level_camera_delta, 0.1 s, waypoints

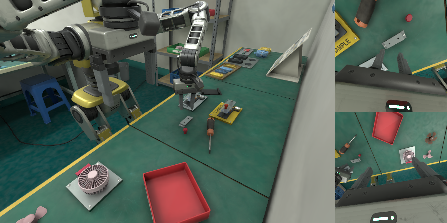R -79 171 343, 0 100 0, -61 0 -79, 110. L 76 411 647, 0 100 0, -99 0 -17, 36. Base. Camera 485, -1 56 83, 100 1 0

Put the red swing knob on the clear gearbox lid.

R500500500 L488516410499474500500 B500500500
